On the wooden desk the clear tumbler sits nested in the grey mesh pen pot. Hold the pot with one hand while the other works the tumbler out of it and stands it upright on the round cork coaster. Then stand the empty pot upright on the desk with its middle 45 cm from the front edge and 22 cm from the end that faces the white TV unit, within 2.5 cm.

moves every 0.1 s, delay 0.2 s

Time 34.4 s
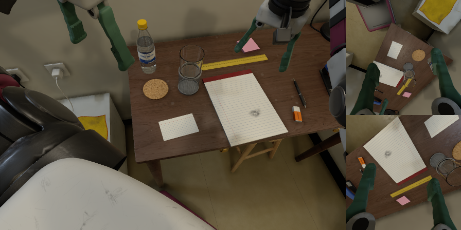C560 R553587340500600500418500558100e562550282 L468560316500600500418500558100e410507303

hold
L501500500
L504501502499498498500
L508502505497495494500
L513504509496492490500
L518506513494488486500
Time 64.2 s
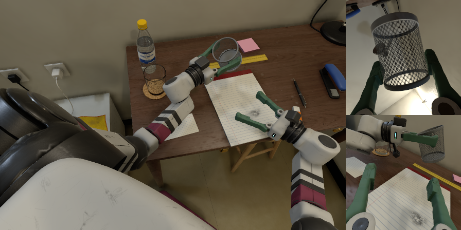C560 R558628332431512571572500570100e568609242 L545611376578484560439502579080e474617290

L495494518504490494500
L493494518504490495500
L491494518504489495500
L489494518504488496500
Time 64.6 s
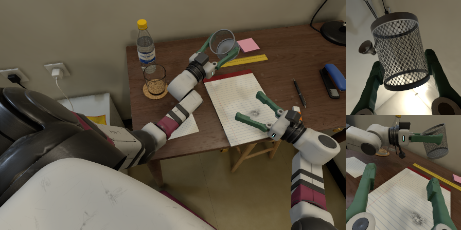C560 R558628332431512571572500570100e568609242 L543610384567474569429503570080e479614293

L489494518503486496500
L488496518502485497500
L486497518501485498500
L484498518500485498500
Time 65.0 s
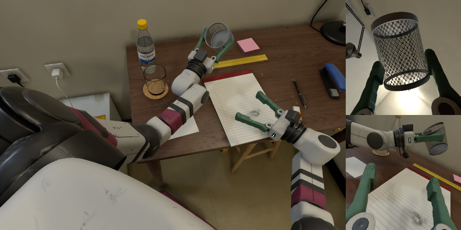C560 R558628332431512571572500570100e568609242 L539608391554467577419504558080e481613296

L483499517499484499500
L482502517497483500500
L482503516495484500500
L482505515493484501500
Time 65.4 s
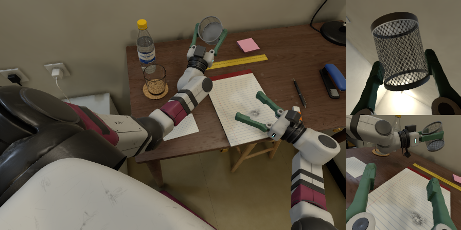C560 R558628332431512571572500570100e568609242 L533608399534465587408506538080e482611300

L481505514491484502500
L481507513489486502500
L482509512488488502500
L483509510487488502500
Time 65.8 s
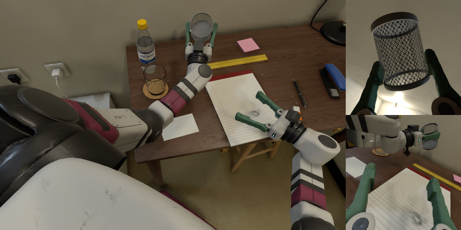C560 R558628332431512571572500570100e568609242 L524610406511475596401507514080e482608304

L483510508485490502500
L484511507484492502500
L485511506483493501500
L485512505483494500500
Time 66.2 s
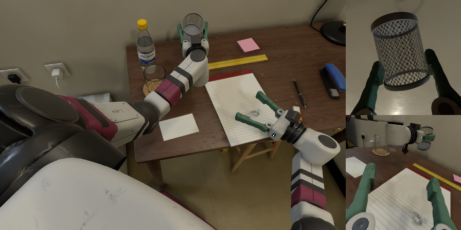C560 R558628332431512571572501570100e568609242 L517614410494495600400505495080e479606309

L486513504483496500500
L486515502483497499500
L487516501482497498500
L488518501483497497500
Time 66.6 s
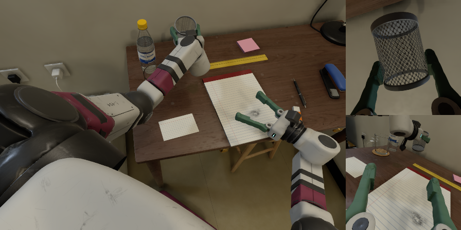C560 R558628332431512571572500570100e568609242 L509620413485523596401500485080e474602316

L492520501488498497500
L496522500493499498500
L498518500
L500513499
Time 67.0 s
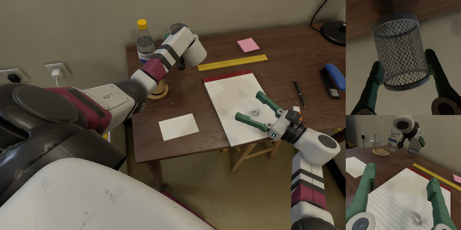C560 R558628332431512571572500570100e568609242 L505629413483543588402500481080e472599320

L500510499
L500509499
L500505500
hold
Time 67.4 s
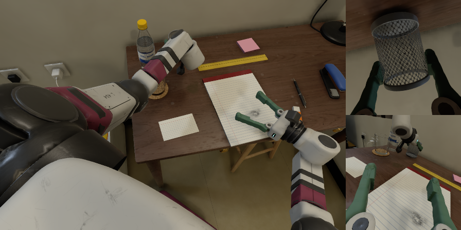C560 R558628332431512571572500570100e568609242 L505634413483545588402500481080e473599320

hold
hold
L500501500499500500520
hold
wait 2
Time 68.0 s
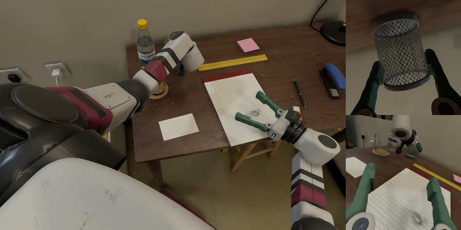C560 R558628332431512571572500570100e568609242 L505635414483545588402501481080e473599320

hold
L500500500
hold
hold
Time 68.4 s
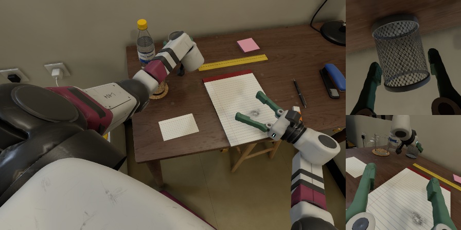C560 R558628332431512571572500570100e568609242 L505636413483545588402501481096e473599320

L500497497
L502491492
L503484485
L504477478
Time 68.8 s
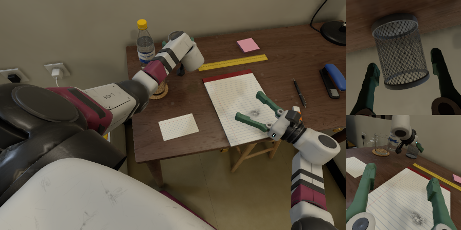C560 R558628332431512571572500570100e568609242 L505635412483545588402500481100e473600320

L505474474
L506473474
L505477477
L504482482
